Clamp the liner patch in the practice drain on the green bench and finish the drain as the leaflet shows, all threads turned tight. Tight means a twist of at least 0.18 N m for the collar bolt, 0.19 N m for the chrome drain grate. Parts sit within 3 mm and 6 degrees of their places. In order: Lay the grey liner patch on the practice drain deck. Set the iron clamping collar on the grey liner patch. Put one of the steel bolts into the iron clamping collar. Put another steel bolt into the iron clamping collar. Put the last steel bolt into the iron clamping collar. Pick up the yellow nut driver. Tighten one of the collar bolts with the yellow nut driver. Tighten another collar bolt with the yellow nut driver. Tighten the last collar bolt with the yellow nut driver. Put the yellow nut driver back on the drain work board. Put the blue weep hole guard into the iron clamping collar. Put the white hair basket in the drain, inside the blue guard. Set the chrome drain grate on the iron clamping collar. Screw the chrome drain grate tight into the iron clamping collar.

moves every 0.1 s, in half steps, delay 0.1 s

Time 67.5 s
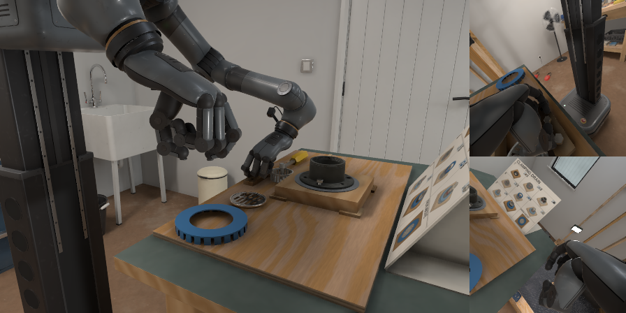C516 R486530351500600500597500475009t517529607i525564609m506544575r487540567e398434316 L512577467482597518567498574007t517471606i525436609m506456575r487460567e476501525

hold
L499504506t500497501i500505500
L501500508
Lt500497501
Lt500498501i499505500
Lt501501501i500502500
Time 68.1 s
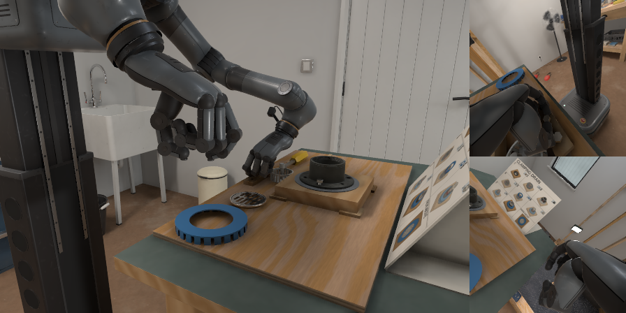C516 R486530351500600500597500475009t517529607i525564609m506544575r487540567e398434316 L512577468482597518567499574002t517467607i525441609m506456575r487460567e476500526

Lt501501500i500501499m500500499r500500499
Lt501499499i500502498m500500497r500500497
hold
Lt501497500i500504499m500500497r500500497
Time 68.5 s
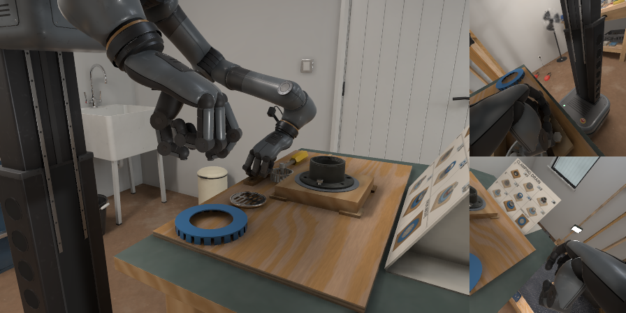C516 R486530351500600500597500475009t517529607i525564609m506544575r487540567e398434316 L512577468482597518567499574002t517468607i525442608m506456574r487460566e476500526

Lt501497500m500500497r500500497
Lm500500497r500500497
Lm500500497r500500497
L498500500m500500497r500500497
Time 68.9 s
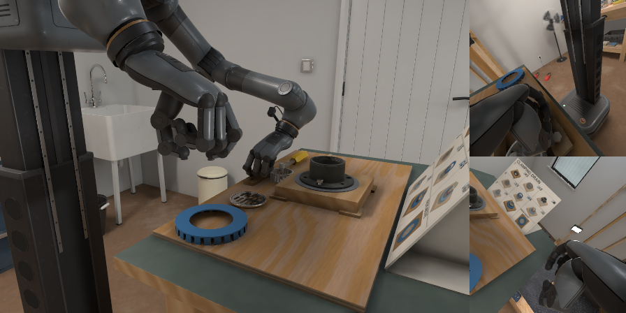C516 R486530351500600500597500475009t517529607i525564609m506544575r487540567e398434316 L512577468482597518567499574001t516467607i525443609m506456569r487460561e476500526

L498490500m500500497r500499498
L500476502
L504456500498498500500t502496499i500504499m500499498r500499499
L508440497498494500500
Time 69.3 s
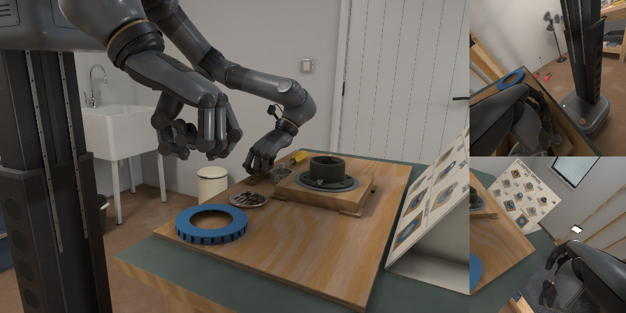C516 R486530351500600500597500475009t517529607i525564609m506544575r487540567e398434316 L512573468482597518567499574001t517467607i525443609m506456566r487459559e476499528

L517414494500490498500
L527398488500484498500
L557412475500470500500
L584440462502456500500
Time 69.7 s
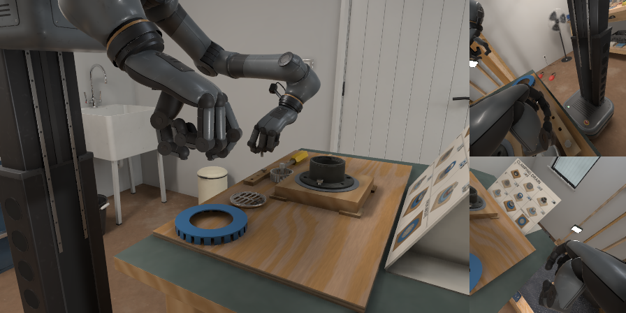C516 R486530351500600500597500475009t517529607i525564609m506544575r487540567e398434316 L516557466482597516561498579001t517467607i525443609m506455565r487459558e477495531

L603468451502446500500
L611488448500442500500
L611500446500440500500
L613502446502440498500
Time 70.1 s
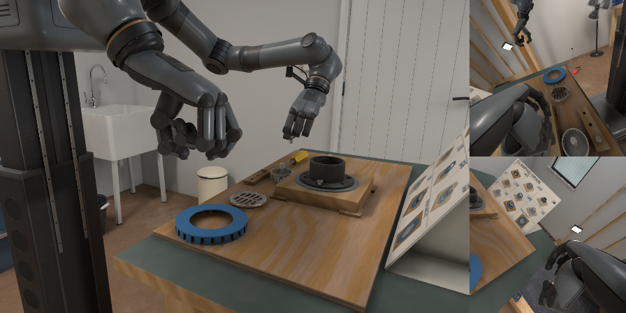C516 R486530351500600500597500475009t517529607i525564609m506544575r487540567e398434316 L536549457477597510528497596001t517467607i525443609m506455565r487459558e485494523

L611504448502440496500
L605514449502442496500
L584544460500454498500
L559572471500468498500
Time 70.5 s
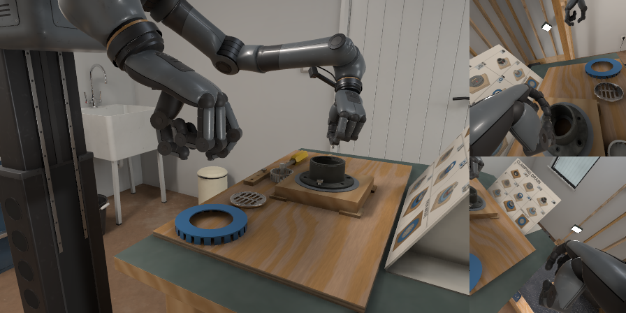C516 R486530351500600500597500475009t517529607i525564609m506544575r487540567e398434316 L562551445475597500481495598001t517467607i525443609m506455565r487459558e495493505

L532572485500484498500
L512552495500494498500
L502528500
hold
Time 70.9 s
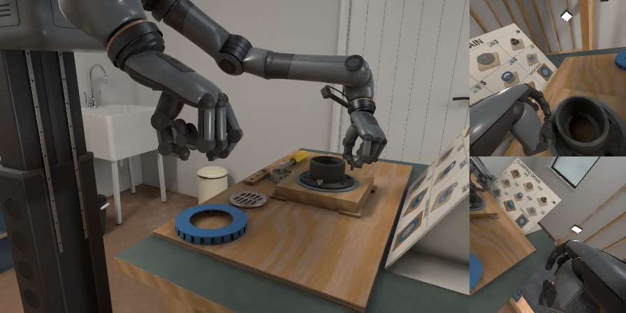C516 R486530351500600500597500475009t517529607i525564609m506544575r487540567e398434316 L568564442474597497470495595001t517467607i525443609m506455565r487459558e497494497

hold
hold
hold
Lt500496499i500504498r500499499
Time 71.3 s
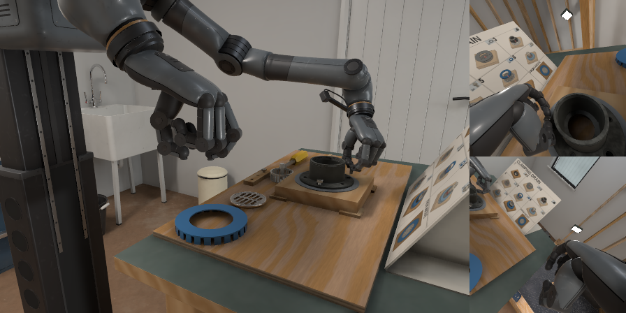C516 R486530351500600500597500475009t517529607i525564609m506544575r487540567e398434316 L568564442475597497470495595001t517467607i525443609m506455565r487459558e496494498

hold
hold
L496508504
L495516506
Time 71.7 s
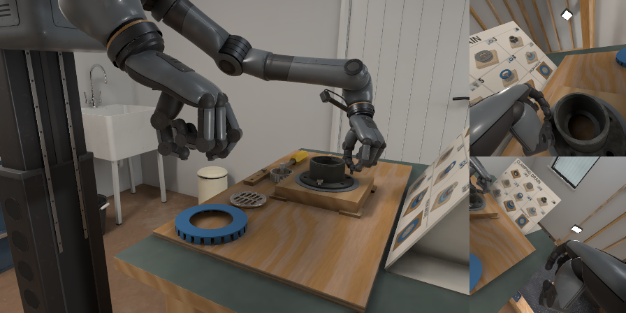C516 R486530351500600500597500475009t517529607i525564609m506544575r487540567e398434316 L568565442475597497470495595001t516467608i525443609m506455565r487458558e496494498

L496518504
L498514500
L498510500
hold
